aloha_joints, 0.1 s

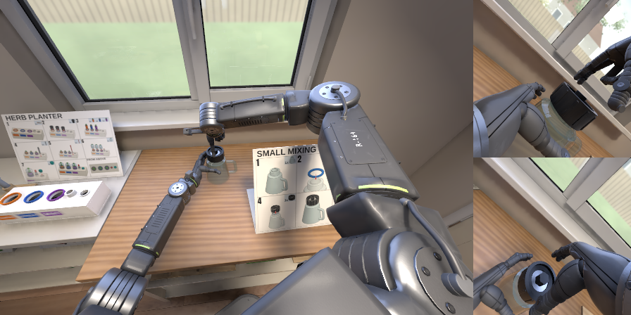R joints 105 41 -111 98 62 -74 89, 601 -207 980, 0 0 -100, 91 -42 0, 81, tips 13 -11 103, 20 89 104, 5 90 105, -9 34 56, -18 32 50. L joints 40 -6 -48 53 115 -13 -3, 603 -204 897, -2 -100 -7, -100 2 0, 81, tips 13 31 89, 18 -110 89, 3 -111 91, -11 -111 88, -26 -105 70. Torso joints 699. Base. Head -29 43. Camera 127 -43 1375, 64 -36 -68, -49 -87 0
[0.701, -0.108, -0.830, 0.934, 2.007, -0.234, -0.055, 1.00, 0.013, 0.031, 0.089, 0.018, -0.110, 0.089, 0.003, -0.111, 0.091, -0.011, -0.111, 0.088, -0.026, -0.105, 0.070, 1.838, 0.715, -1.935, 1.716, 1.079, -1.285, 1.546, 1.00, 0.013, -0.011, 0.103, 0.020, 0.089, 0.104, 0.005, 0.090, 0.105, -0.009, 0.034, 0.056, -0.018, 0.032, 0.050, 0.699, 0.000, 0.000, 0.000, -0.513, 0.742]

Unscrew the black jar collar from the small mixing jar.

[0.709, -0.130, -0.829, 0.899, 2.047, -0.232, -0.107, 1.00, 0.013, 0.031, 0.089, 0.018, -0.110, 0.090, 0.003, -0.111, 0.091, -0.011, -0.111, 0.088, -0.026, -0.106, 0.070, 1.855, 0.688, -1.972, 1.702, 1.094, -1.298, 1.614, 1.00, 0.013, -0.010, 0.103, 0.020, 0.089, 0.104, 0.005, 0.090, 0.105, -0.009, 0.034, 0.056, -0.017, 0.032, 0.051, 0.700, 0.000, 0.000, 0.000, -0.510, 0.741]
